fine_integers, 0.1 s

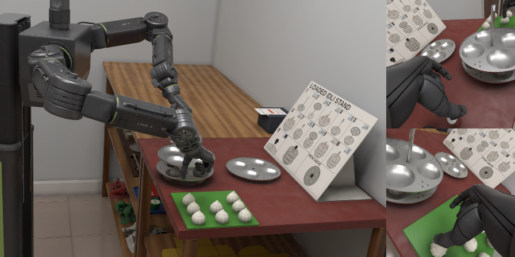R 510 -312 86, -13 15 -98, 79 62 -1, 37, tips 13 5 104, 13 73 105, 5 37 62, -8 34 55, -18 33 50. L 450 10 101, -13 -34 -93, -95 30 2, 36, tips 12 -6 104, 13 -72 105, 6 -36 62, -8 -34 55, -18 -33 50. Base. Camera 463 -1672 703, 2 94 -33, 100 1 9
51009,-31212,8616,-12972,-26577,-1214,3696,1270,528,10423,1263,7309,10539,545,3660,6249,-798,3383,5524,-1783,3302,5001,45027,1008,10098,16659,-22740,2860,3565,1233,-604,10419,1288,-7234,10480,561,-3625,6190,-827,-3422,5508,-1797,-3326,4992,0,0,0

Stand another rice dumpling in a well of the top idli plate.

50932,-32951,7518,-10079,-27699,-1056,3707,1283,512,10421,1305,7304,10535,546,3661,6259,-798,3384,5527,-1770,3302,5013,44449,3115,8383,15051,-23017,3155,3580,1243,-661,10435,1290,-7250,10481,562,-3625,6200,-828,-3422,5513,-1780,-3327,5002,3,-4,-1
